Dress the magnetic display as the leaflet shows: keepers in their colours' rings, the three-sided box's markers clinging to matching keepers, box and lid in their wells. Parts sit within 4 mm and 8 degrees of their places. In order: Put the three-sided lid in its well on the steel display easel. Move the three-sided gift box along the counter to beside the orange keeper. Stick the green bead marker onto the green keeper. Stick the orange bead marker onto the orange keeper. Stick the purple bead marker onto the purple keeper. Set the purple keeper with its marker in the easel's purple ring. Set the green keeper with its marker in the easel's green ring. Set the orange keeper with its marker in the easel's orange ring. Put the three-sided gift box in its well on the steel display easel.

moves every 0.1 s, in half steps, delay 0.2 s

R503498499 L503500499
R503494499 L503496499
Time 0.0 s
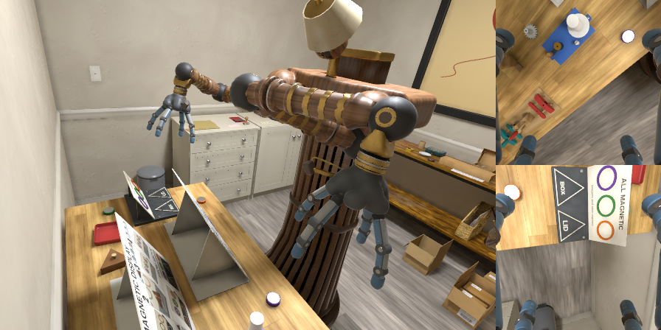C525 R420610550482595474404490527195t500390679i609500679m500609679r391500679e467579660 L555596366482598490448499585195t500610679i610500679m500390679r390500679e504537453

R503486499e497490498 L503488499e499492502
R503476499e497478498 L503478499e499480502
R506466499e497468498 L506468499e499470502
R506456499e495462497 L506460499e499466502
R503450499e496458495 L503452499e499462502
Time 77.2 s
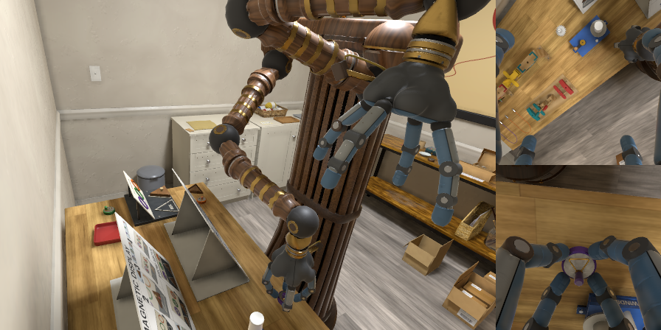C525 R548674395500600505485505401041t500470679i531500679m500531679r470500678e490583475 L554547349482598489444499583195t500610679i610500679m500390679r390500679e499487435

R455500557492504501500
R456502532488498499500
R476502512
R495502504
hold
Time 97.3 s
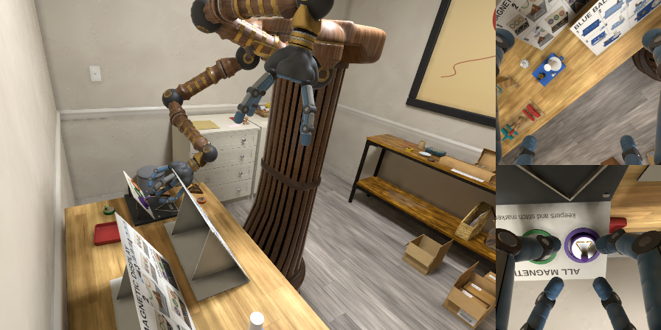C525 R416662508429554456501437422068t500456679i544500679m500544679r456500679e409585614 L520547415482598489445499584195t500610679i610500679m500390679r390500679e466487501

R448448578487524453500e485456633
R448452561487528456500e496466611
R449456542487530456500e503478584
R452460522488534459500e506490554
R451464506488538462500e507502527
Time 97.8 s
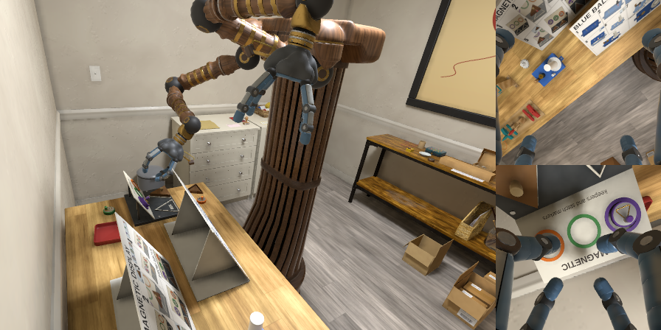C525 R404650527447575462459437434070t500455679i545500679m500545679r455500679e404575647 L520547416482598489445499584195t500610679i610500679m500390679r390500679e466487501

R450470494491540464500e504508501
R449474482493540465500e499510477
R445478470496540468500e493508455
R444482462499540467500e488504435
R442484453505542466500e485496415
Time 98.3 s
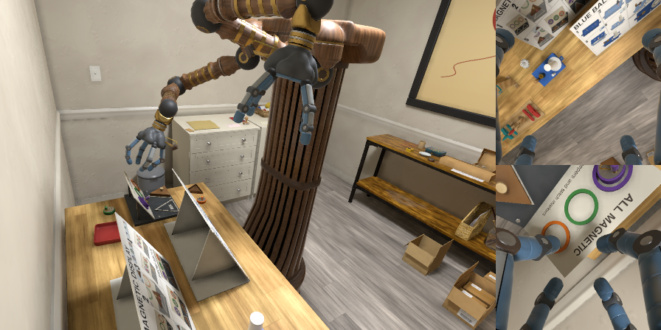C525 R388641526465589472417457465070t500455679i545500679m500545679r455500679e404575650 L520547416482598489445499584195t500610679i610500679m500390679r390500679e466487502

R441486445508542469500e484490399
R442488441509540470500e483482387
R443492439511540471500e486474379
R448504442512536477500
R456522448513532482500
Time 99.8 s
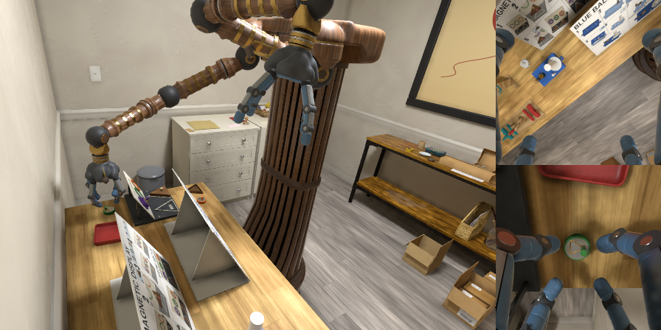C525 R363674501501600500403501523070t500455679i545500679m500545679r455500679e410577592 L520547415482598489445499584195t500610679i610500679m500390679r390500679e466487502

R503502502
R503518502500504503500t500504500i495500500m500496500r505500500
R502536504500510503500
R504542505502508501500t500504500i495500500m500496500r505500500
R502538504502504501500t500501500
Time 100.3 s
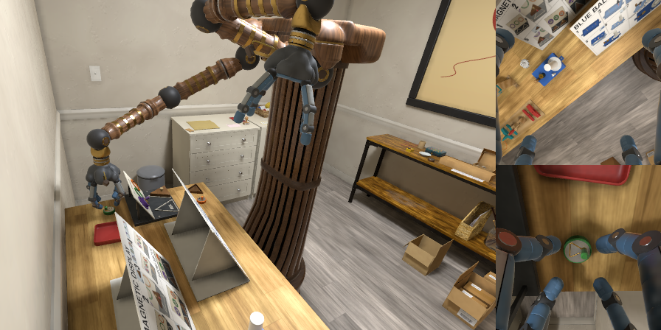C525 R363679501500600500404500527064t500458679i541500679m500542679r459500679e411579590 L520547415482598489445499584195t500610679i610500679m500390679r390500679e466487502

R503532502t500505499i493500498m500493498r507500498
R503524502t500501500i498500500m500499500r501500500
R503512502t500504499i494500498m500494498r506500498
Rt500499501i503500501m500501501r497500501
Rr497500501
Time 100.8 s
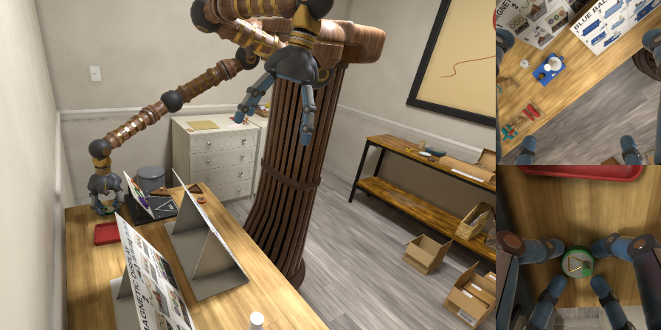C525 R363687502500600501404500529056t500462678i536500678m500538678r464500678e414581586 L520547415482598489445499584195t500610679i610500679m500390679r390500679e466487502

hold
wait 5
Rt500506500i494500500m500495500r505500500
Rt500512500i489500500m500490500r511500500
R503496502t500503499i496500499m500496499r504500499
Rt500506497i491500496m500491496r509500496
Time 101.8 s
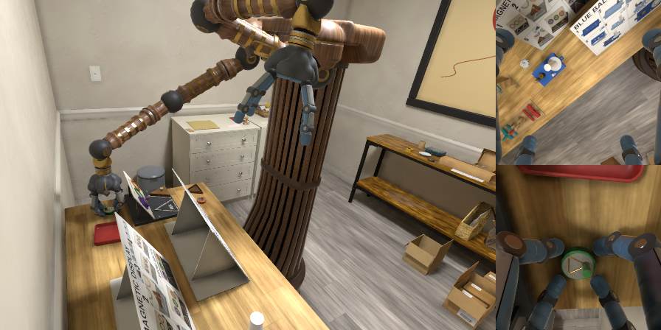C525 R363687502500600501404499529051t500465679i536500679m500536679r464500679e415581586 L520547415482598489445499584195t500610679i610500679m500390679r390500679e466487502

Rt500508495i488500494m500487494r513500494
Rt500509496i487500494m500486494r514500494
Rm500487495
hold
hold
R503468502
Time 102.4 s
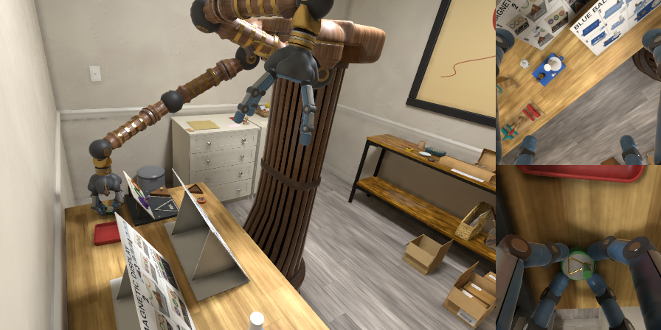C525 R363687502500600501404499529041t500469678i530500677m500530677r469499678e415581586 L520547415482598489445499584195t500610679i610500679m500390679r390500679e466487502

R502434501
R500404503e470466528
R502388504e467458528
R506380502499500502500e468460527
R516380499496498505500e472464529
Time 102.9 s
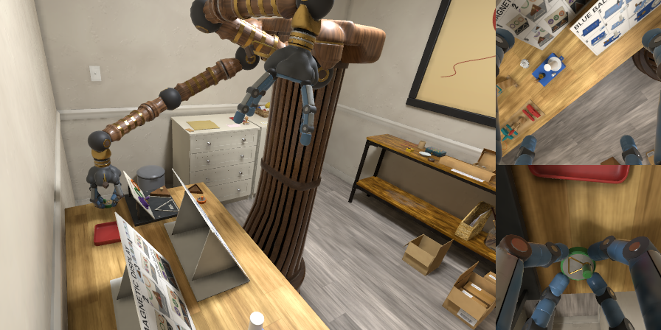C525 R363672502499600500404499529041t500469678i530500677m500530678r469499678e408576595 L520547415482598489445499584195t500610679i610500679m500390679r390500679e466487501

R527382497495496511500e473468537
R538388498493496517500e477474542
R550418509489496522500e485494555
R558446522485496524500e494512567
R564462531484498525500e501524570
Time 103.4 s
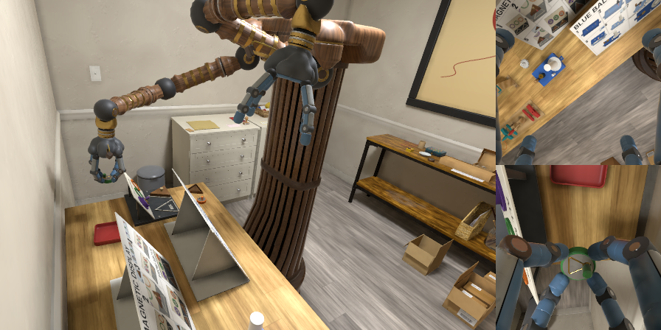C525 R368643501490599495404491527041t500469678i530500677m500530678r469499678e402570606 L520547415482598489445499584195t500610679i610500679m500390679r390500679e466487501

R571478542482500529500e509534576
R580496550479500529500e519546586
R583510555477500532500e530554588
R585528557477500535500e539560583
R581544551476498537500e548564574
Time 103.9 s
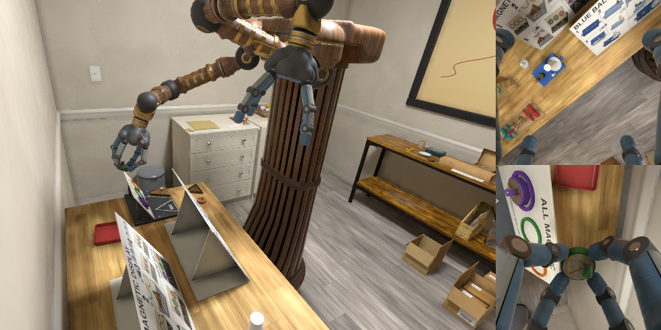C525 R384634509464591479409471529041t500469678i530500677m500530678r469499678e403577628 L520547416482598489445499584195t500610679i610500679m500390679r390500679e466487501

R568560539477498538500e549560558
R558572529482498539500e541548532
R541586515485498538500e530536507
R520600502486498537500e531540491
R501588491488498526500e528536481
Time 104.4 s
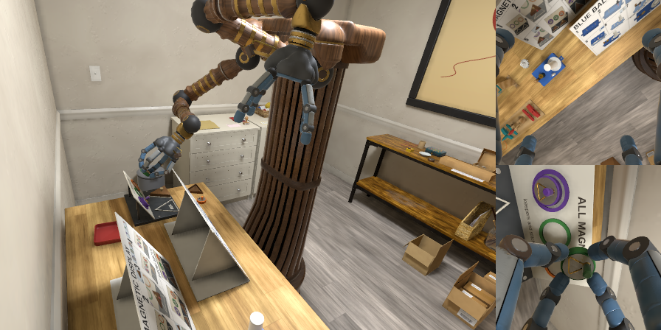C525 R403647521437567461423448536041t500469678i530500677m500530678r469499678e415593647 L520547416482598489445499584195t500610679i610500679m500390679r390500679e466487501

R483558485495500514500e514520481
R479528488499500504500
R489508495r512502495
hold
R500496503500500500500
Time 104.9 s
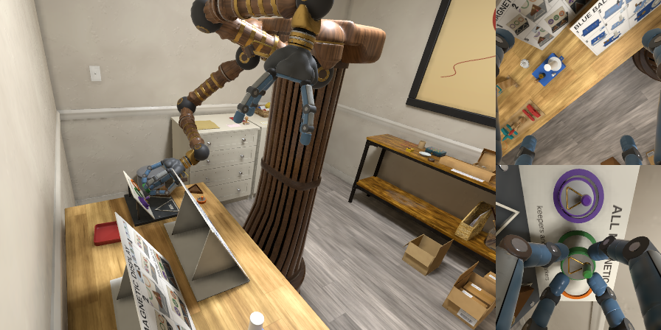C525 R402666518425549456434436540041t500469678i530500677m500530678r469499678e421600643 L520547415482598489445499584195t500610679i610500679m500390679r390500679e466487502

hold
hold
hold
hold
R501500498
hold
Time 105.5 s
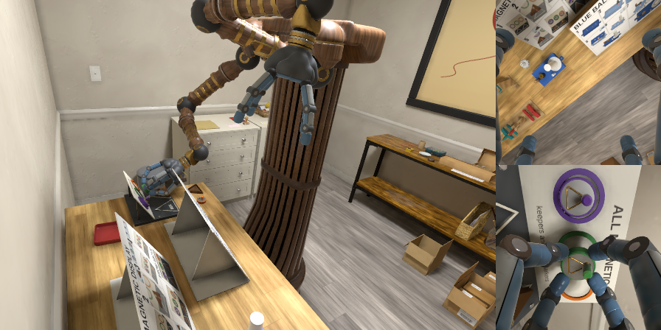C525 R402666519425550456434436540041t500469678i530500677m500530678r469500678e421600643 L520547415482598489445499584195t500610679i610500679m500390679r390500679e466487502

hold
R500498500
R489506495
R481514489
R482514487
R489510492
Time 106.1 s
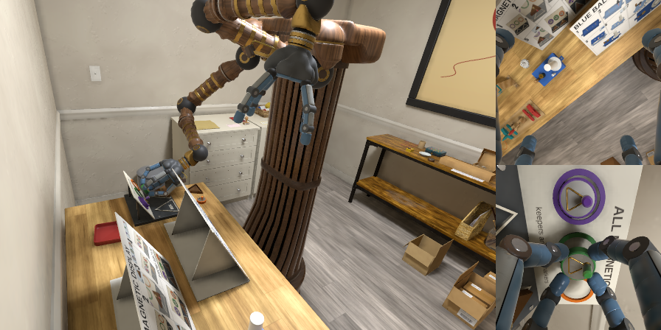C525 R400667517425549456434436540041t500469678i530500677m500530678r469500678e421600642 L520547416482598489445499584195t500610679i610500679m500390679r390500679e466487502

R495506496500498500500
R498504499
R500504500
R500502497e496498492
Rt500507497m499486494r512500495e496496492
